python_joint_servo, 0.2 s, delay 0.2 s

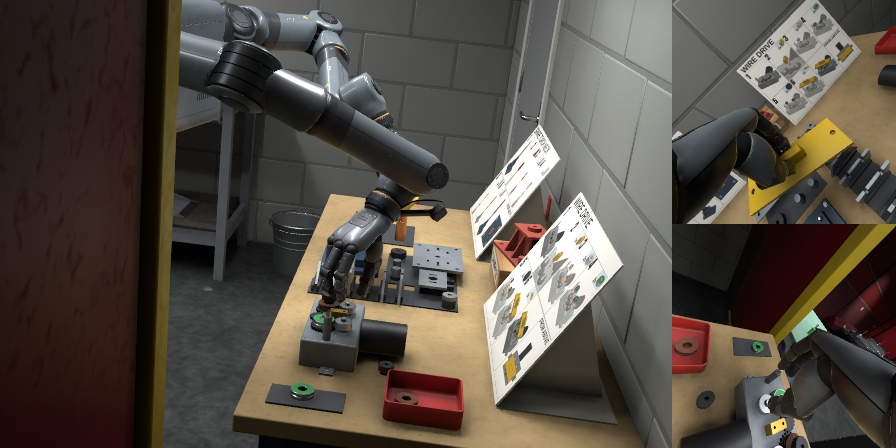R joints 85 37 -102 64 -91 104 -22, 542 -198 981, -6 -9 -99, -45 -89 11, 41, tips 17 18 123, 26 76 125, 6 75 125, -13 40 66. L joints 49 84 -72 136 33 -59 80, 507 192 1045, 0 0 -100, -100 5 0, 7, tips 17 -34 123, 24 -57 125, 6 -57 124, -14 -43 56. Torso joints 774. Base. Camera 928 -1528 1534, -29 91 -30, 94 33 10
right.servo_j([1.477, 0.645, -1.788, 1.113, -1.584, 1.807, -0.386])
right.gripper.move(0.041)
right.move_thumb(0.017, 0.018, 0.123)
right.move_index(0.026, 0.076, 0.125)
right.move_middle(0.006, 0.075, 0.125)
right.move_ring(-0.013, 0.040, 0.066)
left.servo_j([0.863, 1.461, -1.257, 2.376, 0.578, -1.038, 1.404])
left.gripper.move(0.007)
left.move_thumb(0.017, -0.034, 0.123)
left.move_index(0.024, -0.057, 0.125)
left.move_middle(0.006, -0.057, 0.124)
left.move_ring(-0.014, -0.043, 0.056)
torso.move(0.774)
base.move(0.000, 0.000, 0.000)

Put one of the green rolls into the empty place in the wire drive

right.servo_j([1.614, 0.774, -1.923, 1.498, -1.941, 1.479, -0.797])
right.gripper.move(0.040)
right.move_thumb(0.017, 0.019, 0.123)
right.move_middle(0.006, 0.075, 0.124)
left.servo_j([0.860, 1.458, -1.259, 2.374, 0.572, -1.037, 1.406])
left.gripper.move(0.000)
left.move_thumb(0.024, -0.072, 0.103)
left.move_index(0.022, -0.032, 0.111)
left.move_middle(0.006, -0.038, 0.113)
left.move_ring(-0.013, -0.043, 0.056)
torso.move(0.776)
